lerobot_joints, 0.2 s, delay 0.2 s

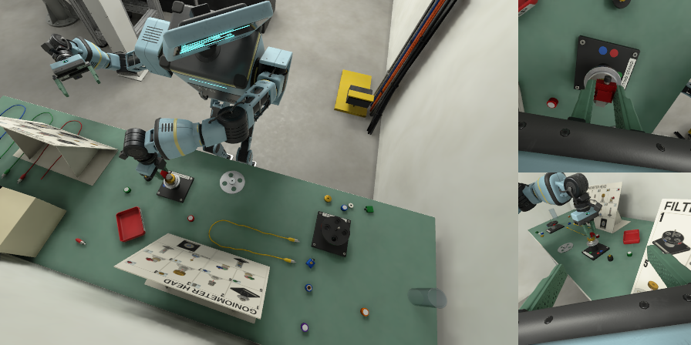R joints 15 53 63 117 -53 82 -35, 360 -439 269, 60 78 -19, 79 -61 -1, 110. L joints 134 -5 -100 61 -75 91 -25, 552 -55 121, 1 7 -100, -100 0 -1, 25. Torso joints 369. Base. Camera 837 403 986, -42 -10 -90, -30 96 3
{"right_j1.pos": 14.8, "right_j2.pos": 52.7, "right_j3.pos": 62.7, "right_j4.pos": 116.6, "right_j5.pos": -52.6, "right_j6.pos": 82.5, "right_j7.pos": -35.1, "right_grip.pos": 100, "left_j1.pos": 133.7, "left_j2.pos": -4.8, "left_j3.pos": -99.8, "left_j4.pos": 61.4, "left_j5.pos": -74.9, "left_j6.pos": 90.8, "left_j7.pos": -25.5, "left_grip.pos": 23, "t1.pos": 368.9, "forward.pos": 0.0, "left.pos": 0.0, "turn_left.pos": 0.0}

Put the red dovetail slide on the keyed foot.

{"right_j1.pos": 14.8, "right_j2.pos": 52.7, "right_j3.pos": 62.7, "right_j4.pos": 116.6, "right_j5.pos": -52.6, "right_j6.pos": 82.5, "right_j7.pos": -35.1, "right_grip.pos": 100, "left_j1.pos": 133.8, "left_j2.pos": -3.4, "left_j3.pos": -99.8, "left_j4.pos": 63.0, "left_j5.pos": -75.0, "left_j6.pos": 90.7, "left_j7.pos": -25.2, "left_grip.pos": 12, "t1.pos": 368.9, "forward.pos": 0.0, "left.pos": 0.0, "turn_left.pos": 0.0}
